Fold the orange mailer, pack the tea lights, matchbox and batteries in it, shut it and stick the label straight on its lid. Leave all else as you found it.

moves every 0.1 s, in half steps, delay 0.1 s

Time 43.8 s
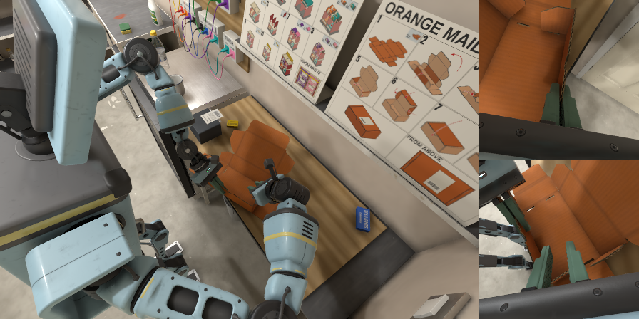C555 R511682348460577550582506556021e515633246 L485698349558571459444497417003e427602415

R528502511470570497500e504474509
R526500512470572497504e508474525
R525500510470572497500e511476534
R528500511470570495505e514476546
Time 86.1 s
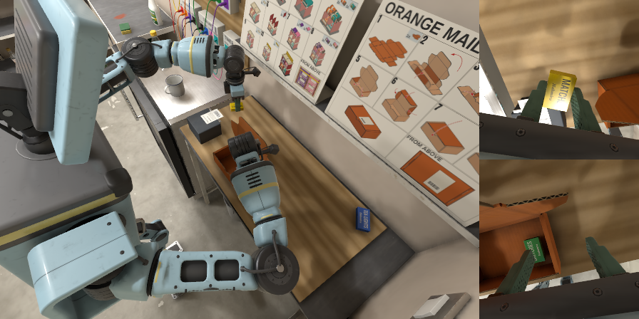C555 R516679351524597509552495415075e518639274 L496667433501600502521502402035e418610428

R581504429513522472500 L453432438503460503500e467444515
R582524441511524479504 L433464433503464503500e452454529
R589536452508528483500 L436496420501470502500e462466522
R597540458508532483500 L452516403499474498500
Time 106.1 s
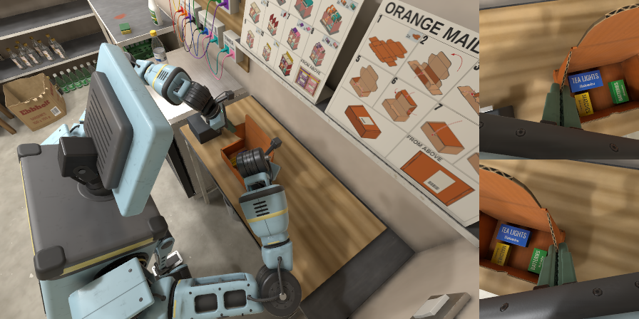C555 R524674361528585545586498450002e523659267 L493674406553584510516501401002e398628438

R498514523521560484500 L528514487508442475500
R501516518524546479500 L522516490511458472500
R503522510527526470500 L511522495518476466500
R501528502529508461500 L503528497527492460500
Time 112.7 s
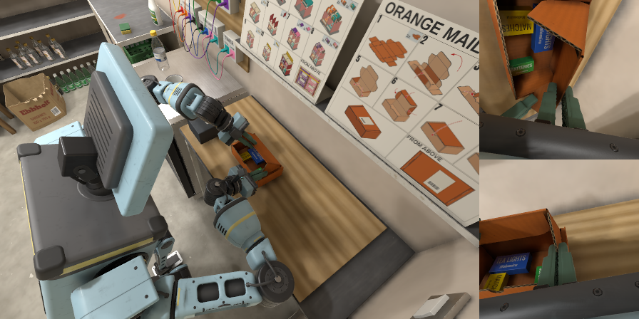C555 R523685364579530553556497418002e521671270 L512674388571569487567440544010e411650436

hold
hold
hold
R500500500500498500500 L500504500494500510508
R498500501502496499500 L498508499485500522522
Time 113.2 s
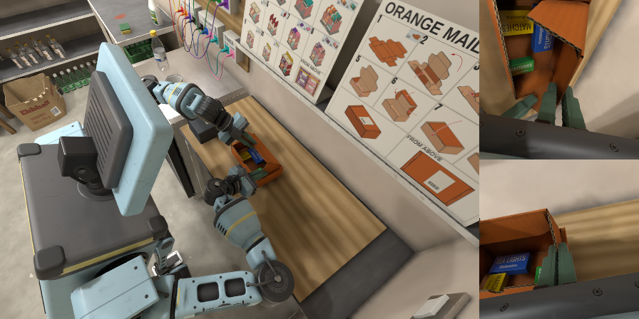C555 R523685364579530553556497417002e521671270 L512674388570570486567441545011e411650436

L495506497478498535500
R498500501502498499511 L490504494474498544513
R498500499 L490498492472500542500
R493500496 L490496492474500536500
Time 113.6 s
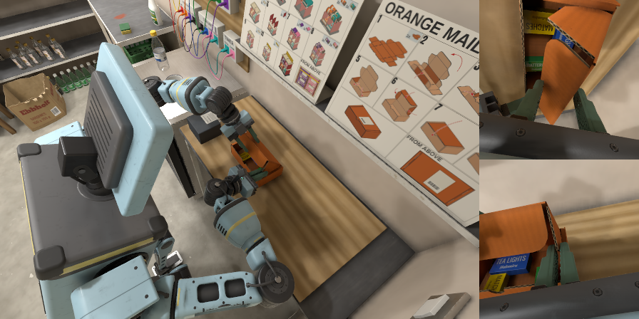C555 R523685364579530554557498418006e521671270 L511675387553582476578465552044e416649433

R477492483 L492498494485500522497
R459484471
R445480463e501494504
R447476456500500500503e502490501 L499504498501500498500
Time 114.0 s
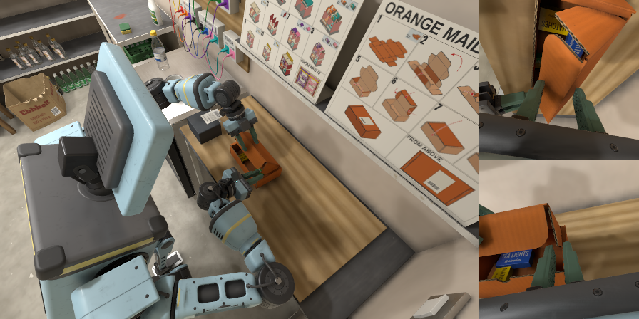C555 R518684361578529555558498418013e521671269 L510674386538586465582486555042e420649430

R489472449e507484465 L495510497509500487500e483500513
R537472445e509478423 L493520496516500475500e469504523
R559472456e506474414 L490524494519500470500
R556476471 L490526494521500470497
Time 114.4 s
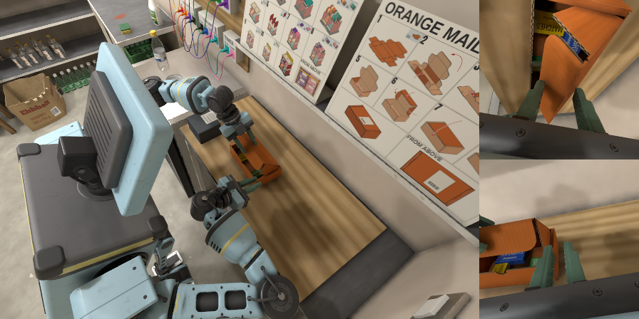C555 R517677348578529555558498418016e522668261 L508676385549583473579471554042e416649433

R534488487 L493526496520502472508
R511496495500500500503 L493524496516502475500
L495522497513500480500
L495518497509500487500
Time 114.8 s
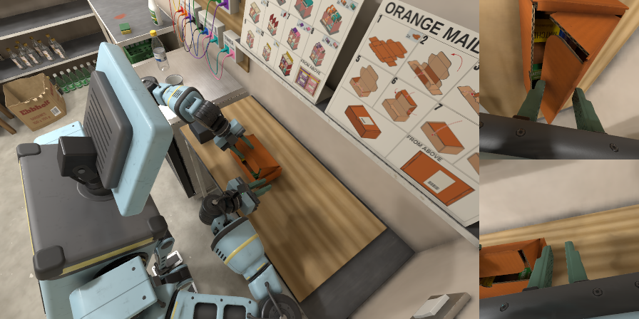C555 R523675346578529555558498418019e522665252 L506681384565574483571448547040e410652437

L498516499505500495500
L497514497499500502515
L490512494487500520500
L485508491476500535505e514486492
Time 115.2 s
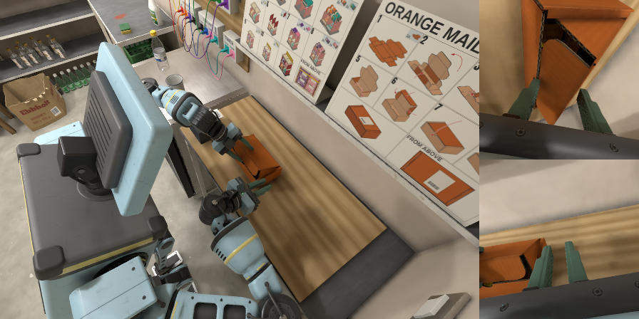C555 R522675346578529555558498418019e522665252 L505684383567573484570446547056e408654438

L485514489483500529500
L487524491493500514500
L490536492
L490544494
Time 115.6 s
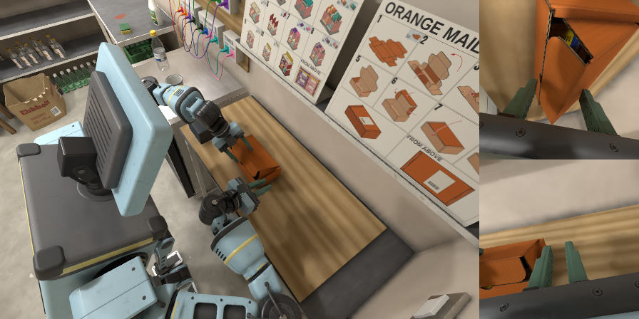C555 R522674346578529555558498418019e522665252 L503683382558578478575459551062e410652437

L488552493
L488558493497500513510
L490562492
L490566494
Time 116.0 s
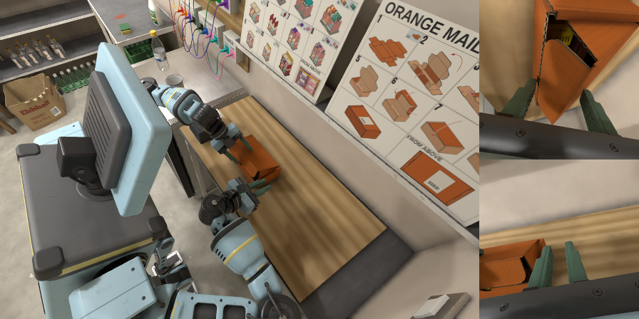C555 R522674345578529555558498418019e522665252 L503684382562576479573455551064e409654438

L495562497493500520488
L495556497493500522468
L498528499494500531500
L498502499494500541460
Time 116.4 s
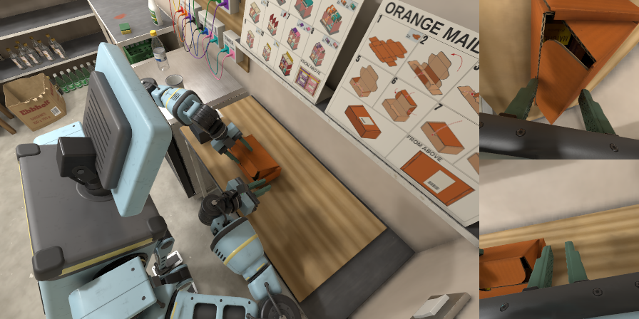C555 R522675345578529555558498418019e522665252 L504684382563575480572453551059e408654438

L512476507496496549500
L531440517499494550466e578434441
L531452517499494552500e579438430
L531464515499494546500
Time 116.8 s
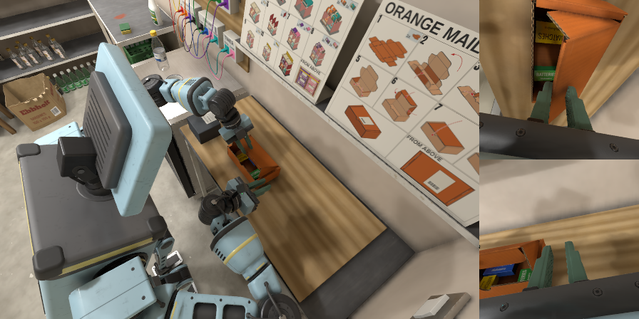C555 R522674346579529555558498418019e522665252 L506677384539590480581476553020e419645430

L526472514500496541500
L514486507499498527500
hold
hold
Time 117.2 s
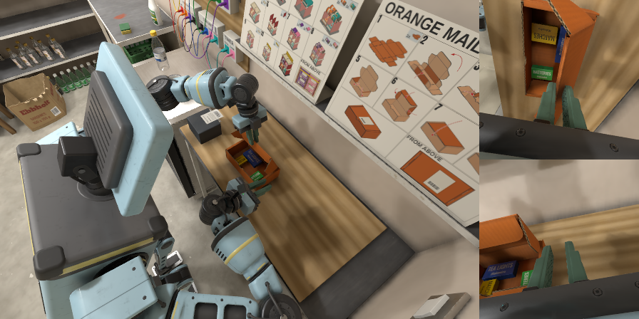C555 R523675346578529555558498418019e522665252 L512669387516597481583498556011e432637416

hold
hold
hold
hold
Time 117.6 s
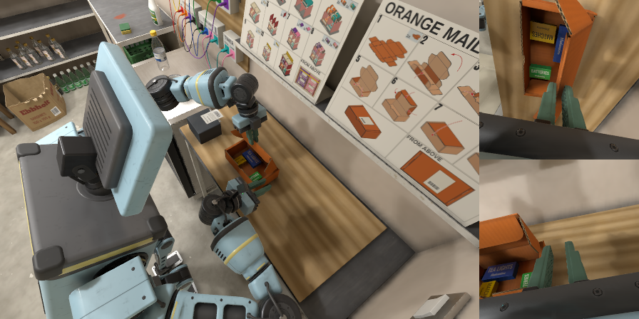C555 R522674346578529555558498418019e522665252 L512669387516597481583498556010e432636416

R468510521489500507515
R436518539479500514538
R439514543474500519500e498488602
R454506539473502524540e495474586
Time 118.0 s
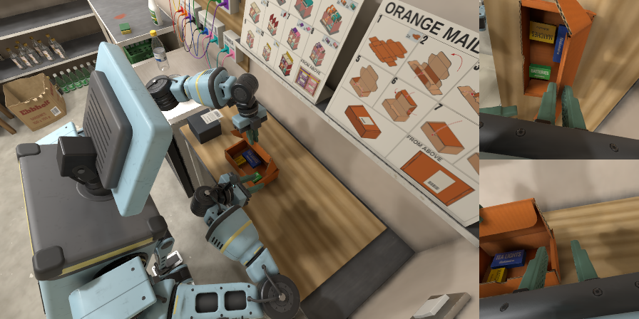C555 R514677351576540551558493419042e522665262 L512669387516597481583498556010e432636416

R460500545476502527532e492458581
R460498560478500528525e484442583
R460510577483498529500e477436580
R467524587487498530500e475444571
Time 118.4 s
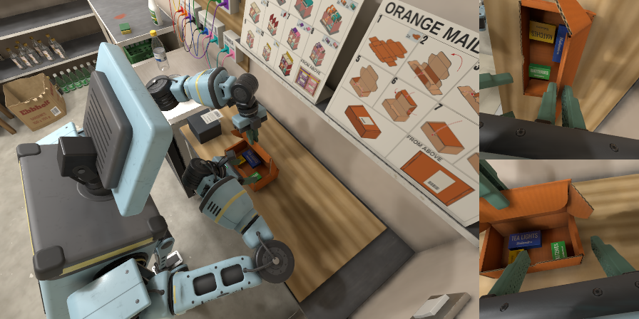C555 R506677360568560542559490420088e520656281 L512669387516597481583497556010e432636416

R503534574493498529500e487482537
R538534550496498524500e499512504
R535524522 L499512498498500507500
R516508506501498504500
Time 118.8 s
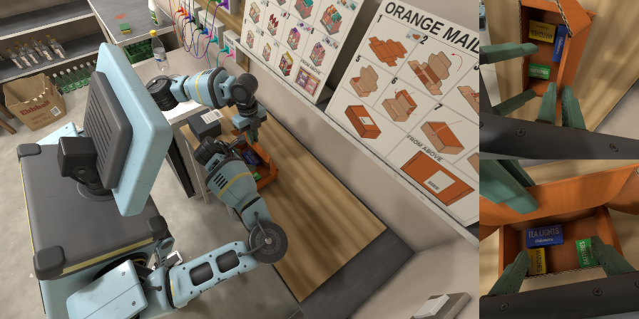C555 R506683376552576538561497421088e517651290 L512669387516597481583498556009e432636416

hold
hold
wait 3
R502502501
hold
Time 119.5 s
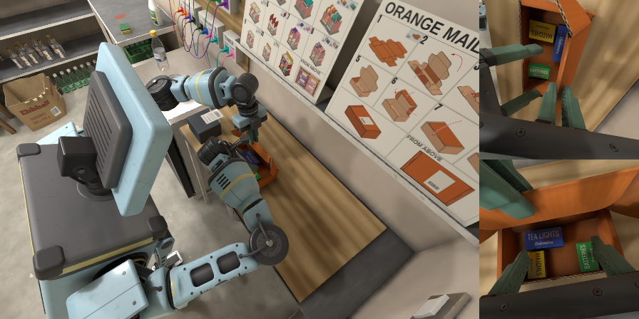C555 R507684377551577539562498421088e518652289 L512669387516597481583498556009e432636416

hold
hold
R509530510500504500500
R517558518500506500500
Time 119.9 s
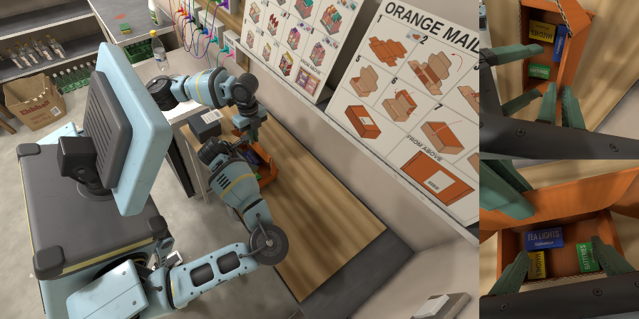C555 R507684377552577539562498421088e518652289 L512669387516597481583498556009e432636416

R515566517500504500500
R508560508
R503542503e499514502
R502520501e500502500
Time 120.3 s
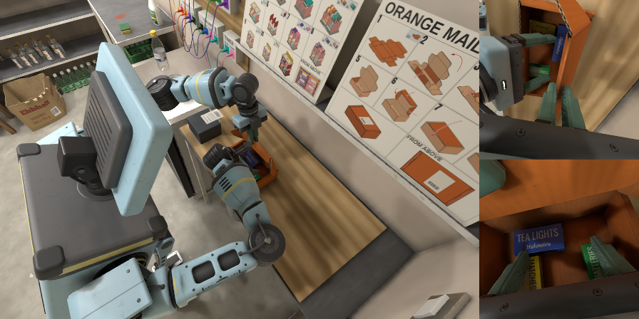C555 R510698380553577537559498419088e517659291 L512669387515597481583498556009e432636416

R505506503
R507506504
R512506507
R512506507
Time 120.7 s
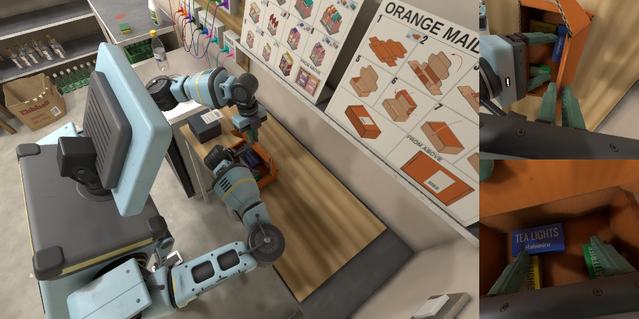C555 R510699380553576537559498420088e517659291 L512669387516597481583498556009e432636416

hold
hold
R504506501
hold
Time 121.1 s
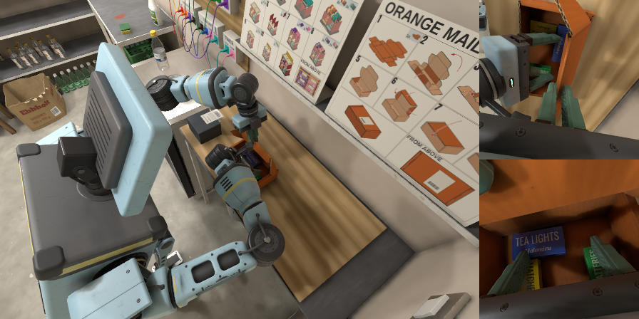C555 R511699381553576537559498420088e517659292 L512669387516597481583498556009e432636416

hold
R505506503
R507506504
R510506506
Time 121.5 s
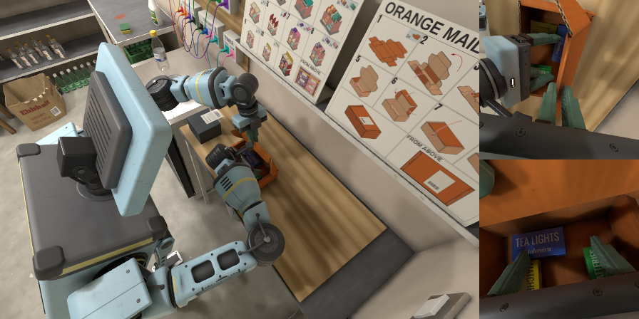C555 R512699381553576537559498419088e516659292 L512669387516597481583498556009e432636416

R510506506
hold
hold
hold
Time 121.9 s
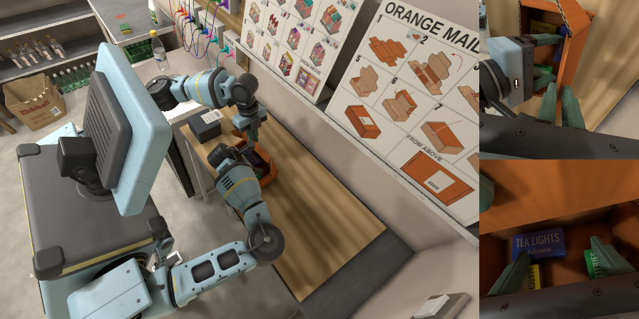C555 R513699382553576538559499420088e516660292 L512669387516597481583498556009e432636416

R501496498
R497488495496500499500
R485488489
R478498485
R485510489
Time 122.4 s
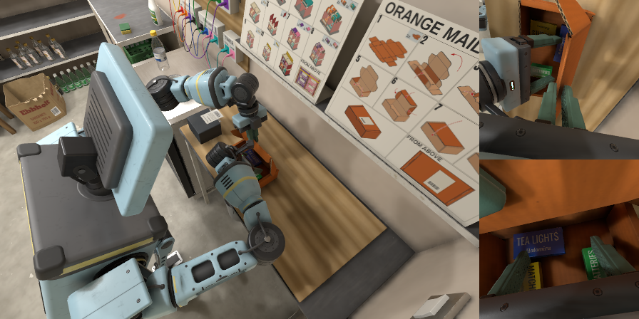C555 R511697381553577537559497420088e516659292 L512669387515597481583498556009e432636416

R495516497
R500514500
R502506499
R505506503
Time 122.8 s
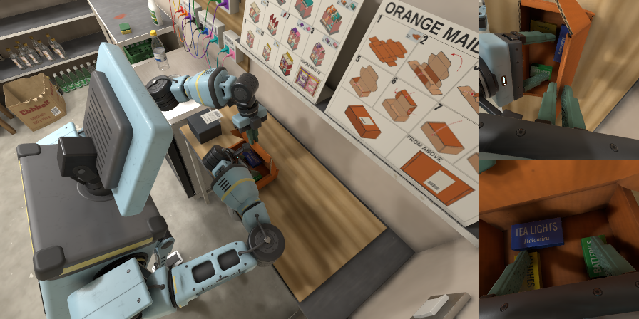C555 R509699380553576537559497420088e517660292 L512669387515597481583498556009e432636416

R509506504
R512506505
R512506505
R509506504
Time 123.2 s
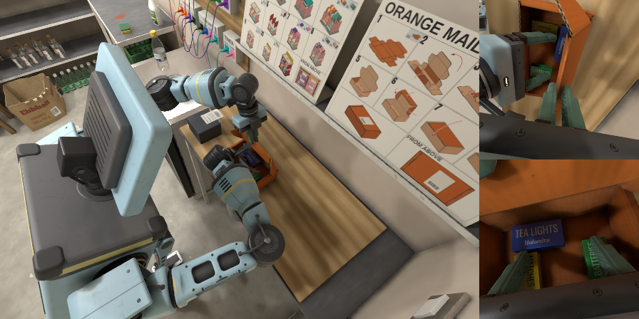C555 R510699380553576537560498420088e517660291 L512669387516597481583498556009e432636416

hold
hold
hold
R502488499e501486502
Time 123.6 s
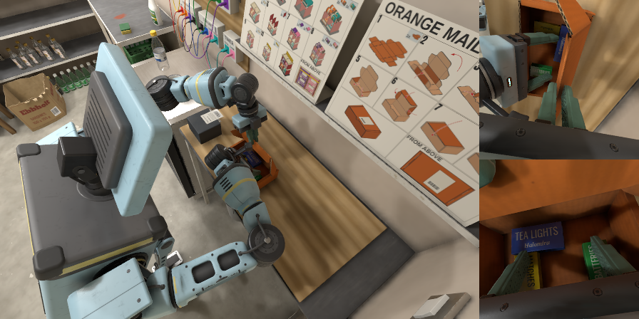C555 R511699381553577537560498420088e516660292 L512669387516597481583498556009e432636416

R499468498500502500500e501476502 L499512498497502505510
R490438492e501466502 L498512499499502504505
R480424480500500500479e501460498 L500508500
R485442452e512468468 L505500505499500502500
